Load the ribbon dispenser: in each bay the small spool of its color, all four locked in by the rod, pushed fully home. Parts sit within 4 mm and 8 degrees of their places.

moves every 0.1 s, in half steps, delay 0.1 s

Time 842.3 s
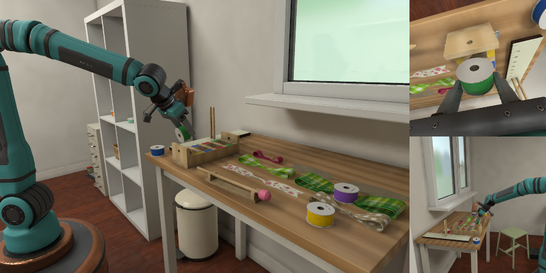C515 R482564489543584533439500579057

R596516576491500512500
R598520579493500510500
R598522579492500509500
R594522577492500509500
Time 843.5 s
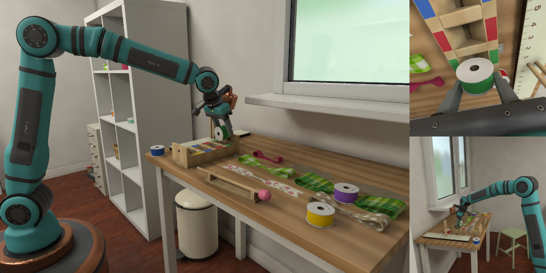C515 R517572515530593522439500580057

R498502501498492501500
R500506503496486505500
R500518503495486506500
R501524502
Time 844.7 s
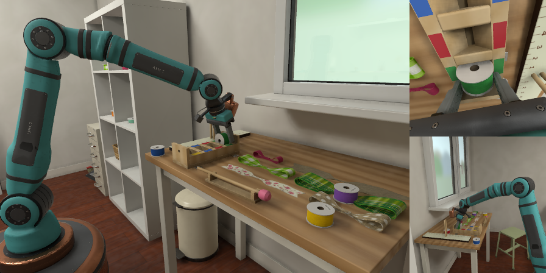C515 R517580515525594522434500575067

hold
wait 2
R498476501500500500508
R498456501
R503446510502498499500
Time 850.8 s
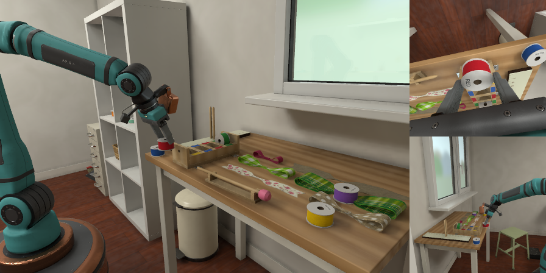C515 R462568475532591525438500578057

R530510517
R529490523
R525476521
R521470519
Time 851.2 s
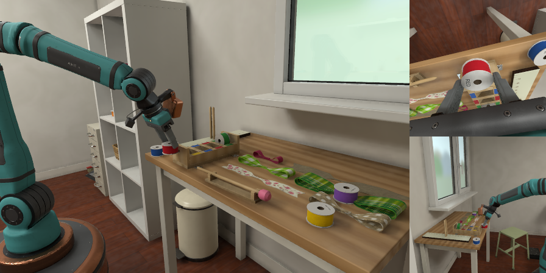C515 R467571477532591525439500579057

R524472519
R527482523
R529488526
R529496526
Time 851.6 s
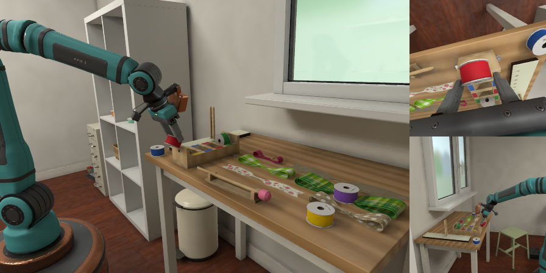C515 R471567480532591525439500579057

R528498524
R527488523
R531478525500500500500
R544484537495500504500
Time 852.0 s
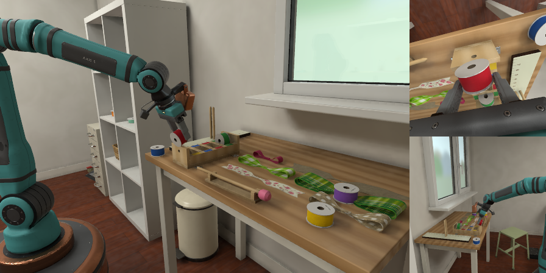C515 R477566485532591525439500579057

R562498551492500509500
R581516567489500513500
R592524574489500515500
R592528574489500515500
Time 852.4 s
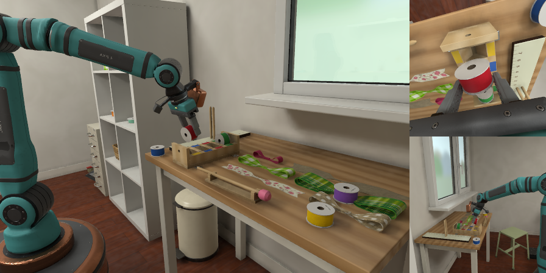C515 R487565493528594521439500579057

R585530569489500513500
R565526554490500510500
R542518536493500508500
R520508517496500505500
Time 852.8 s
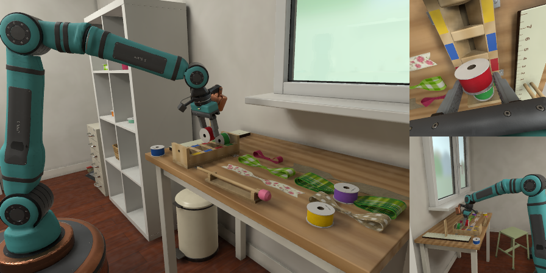C515 R503571505519597514439500579057

hold
hold
hold
R498502501497508502500
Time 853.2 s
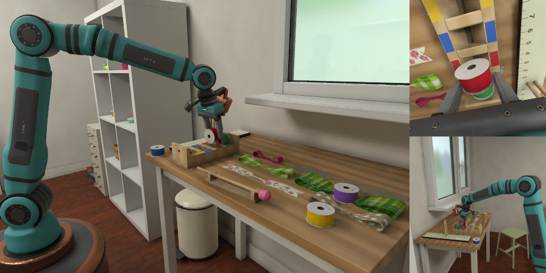C515 R506572507517598513439500579057

R498508501495514506500
R500518503495516506500
R498524501
R497528500498504501500
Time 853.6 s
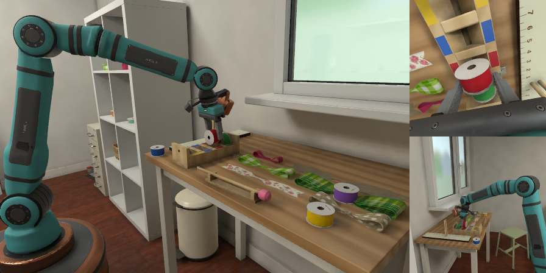C515 R506575507514599509445500584057

R497526500
R497518500
R498510501
R497502500
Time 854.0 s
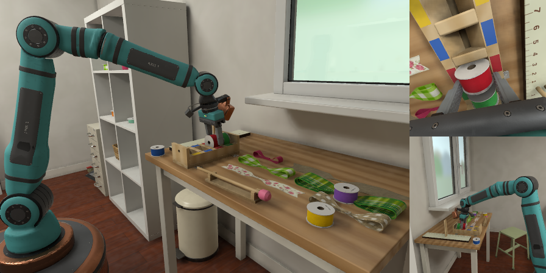C515 R506580507514599509446500584057

R497500500500500500513
hold
hold
hold
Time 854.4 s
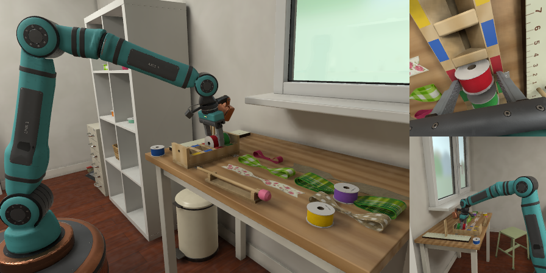C515 R506580507514599509446500584070

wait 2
R498476501500500500508
R496456501
R484444502502498496500
R466452505504498492500
R437464509507496490500
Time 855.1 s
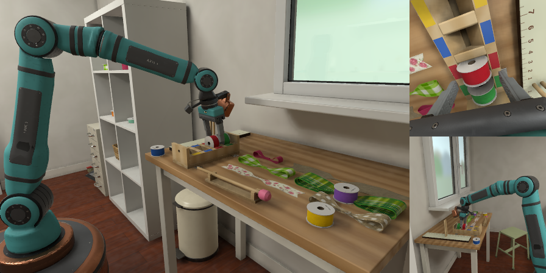C515 R506575507514599509446500584078

R408474513507496490500
R386482514507496490500
R382488515506496491500
R380494516506496491500
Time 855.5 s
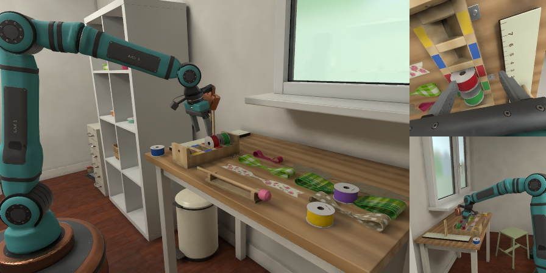C515 R492570509520597513444500583078

R382498515507496492500
R379502514507498492500
R379506514507498492500
R382512515507496492500
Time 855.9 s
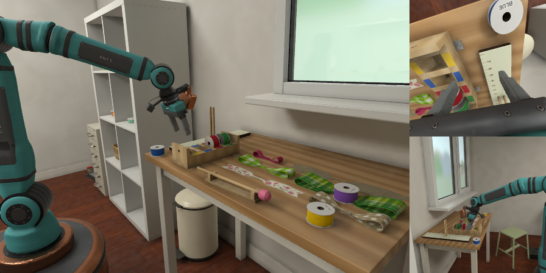C515 R471569512525595517442501581078

R389518515508496491500
R409524512508496491500
R434526509507496490500
R464520504
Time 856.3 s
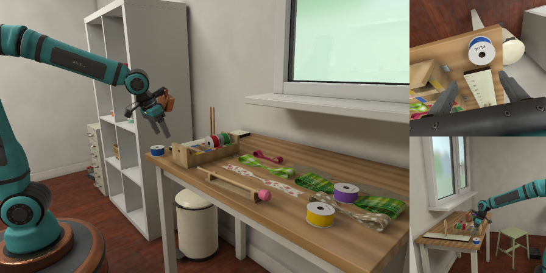C515 R451573515530593522440500580078

hold
hold
hold
hold
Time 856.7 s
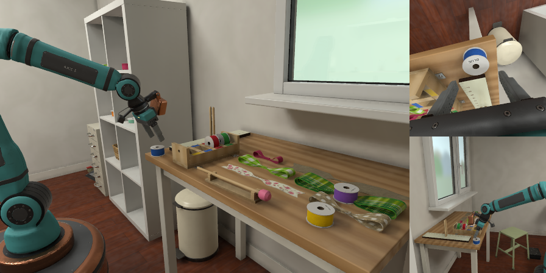C515 R447575516533591524439501580078

R500510500
R500524500
R500538500
R500540500
